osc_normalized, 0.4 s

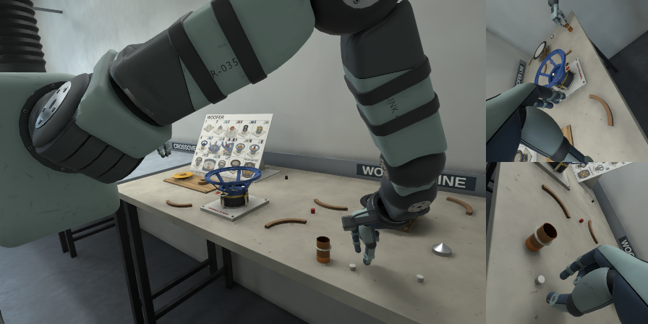R 450 -382 38, 4 3 -100, 71 71 5, 13, tips 13 21 104, 13 57 105, 5 37 62, -8 34 55. L 411 319 173, 1 0 -100, -34 94 -1, 81, tips 13 18 100, 17 -93 103, 3 -97 101, -11 -97 98. Base. Camera -46 -558 351, 70 68 -23, 68 -73 -7

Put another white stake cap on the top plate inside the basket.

[-0.009, 0.022, -0.024, 0.000, 0.000, 0.000, 0.67, 0.000, 0.000, 0.000, 0.000, 0.000, 0.000, 0.000, 0.000, 0.000, 0.000, 0.000, 0.000, 0.000, 0.000, 0.000, 0.000, 0.000, 0.000, -1.00, 0.000, 0.000, 0.000, 0.000, 0.000, 0.000, 0.000, 0.000, 0.000, 0.000, 0.000, 0.000, 0.000, 0.000, 0.000]
